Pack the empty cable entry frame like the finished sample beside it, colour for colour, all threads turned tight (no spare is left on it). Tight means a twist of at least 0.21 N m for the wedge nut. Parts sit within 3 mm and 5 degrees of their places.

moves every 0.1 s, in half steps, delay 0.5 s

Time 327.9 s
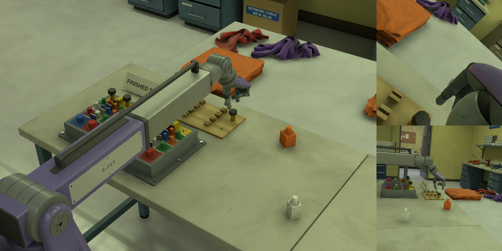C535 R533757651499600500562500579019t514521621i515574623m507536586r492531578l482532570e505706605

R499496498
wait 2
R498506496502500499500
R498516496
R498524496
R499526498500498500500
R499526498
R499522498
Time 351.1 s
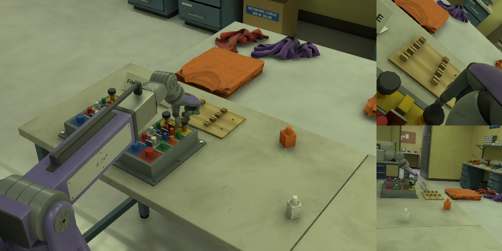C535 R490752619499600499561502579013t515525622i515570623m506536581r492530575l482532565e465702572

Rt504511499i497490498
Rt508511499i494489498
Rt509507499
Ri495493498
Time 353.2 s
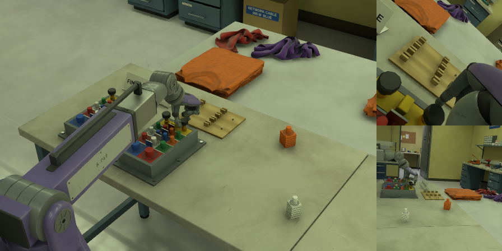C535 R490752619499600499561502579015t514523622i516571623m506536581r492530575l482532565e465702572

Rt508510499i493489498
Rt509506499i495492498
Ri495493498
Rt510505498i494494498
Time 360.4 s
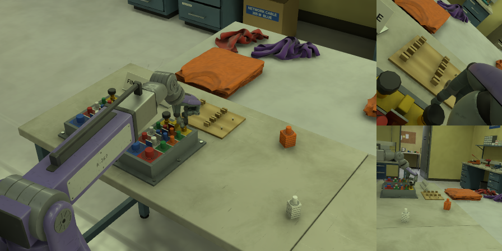C535 R490753619499600499561502579008t509528623i520566623m506536581r492530575l482532565e465702572

Rt487502500i512498500
Rt483506500i515494499
Rt487509500i512492499
Rt496509500i505491499
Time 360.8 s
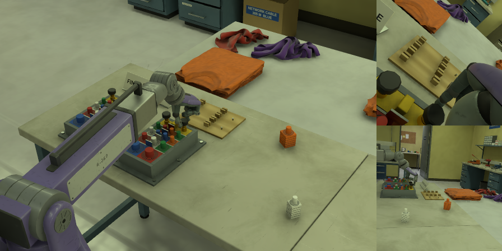C535 R490753619499600499561502579012t515525622i515569623m506536581r492530575l482532565e465702572

Rt504511500i497490499
Rt508511499i493489498
Rt509507499
Rt509506499i495493498
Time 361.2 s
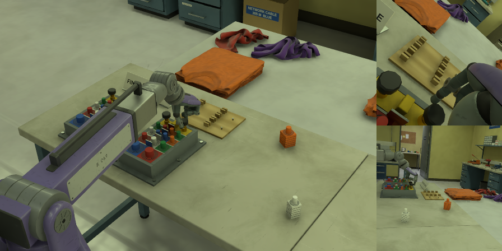C535 R490753619499600499561502579012t503525622i527569623m506536581r492530575l482532565e465702572

Rt510505499i495493499
Rt510505498i494493498
Rt511506498i493493498
Rt511506497i492492497
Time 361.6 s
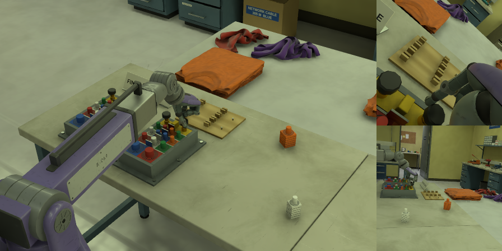C535 R490752619499600499561502579000t500534623i530561622m506536581r492530575l482532565e465702572

Rt512508497i493492498
Rt511509497i493491498
Rt510510497
Rt504499500i496501500
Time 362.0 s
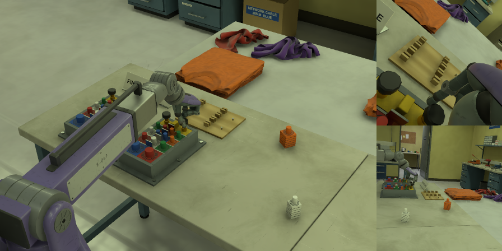C535 R490752619499600499561502579002t503532622i528563623m506536581r492530575l482532565e465702572

Rt502496500i499504500
Rt501496499i500505500
Rt497497499i504503500
Rt490500500i510500500
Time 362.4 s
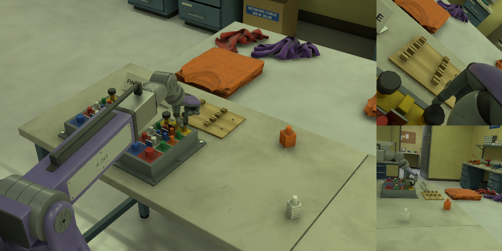C535 R490753619499600499561502579008t511528622i519567623m506536581r492530575l482532565e465702572

Rt484505500i515495500
Rt484508500i514493499
Rt492509500i508492499
Rt501510500i500491499
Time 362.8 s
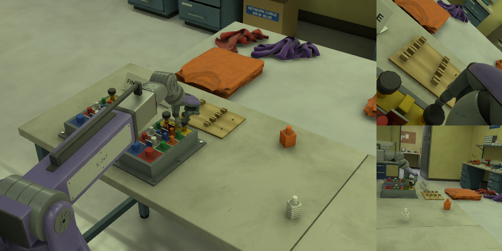C535 R490753619499600499561502579014t515524622i515570623m506536581r492530575l482532565e465702572

Rt507511499i494489498
Rt508511499i493489498
Rt509506499i495492498
Ri495493498
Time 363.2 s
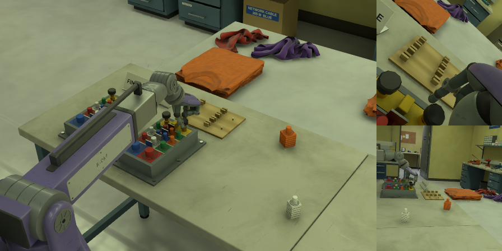C535 R490753619499600499561502579010t500527622i530567623m506536581r492530575l482532565e465702572

Rt511505498i494494498
Rt512505498i493494498
Rt512506498i492493498
Rt512507497i492492497
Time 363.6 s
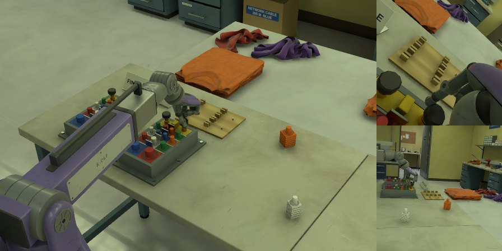C535 R490753619499600499561502579000t500534622i530561622m506536581r492530575l482532565e465702572

Rt511509497i493491498
Rt510510497i495490498
Rt508511497i497490498
Rt503498500i498502500
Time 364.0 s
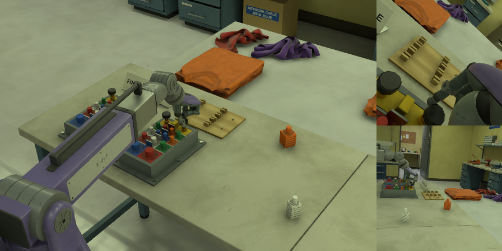C535 R490753619499600499561502579003t504531622i527563623m506536581r492530575l482532565e465702572

Rt502495499i499505500
Rt499496499i502505500
Rt493498500i507502500
Rt486503500i513497500
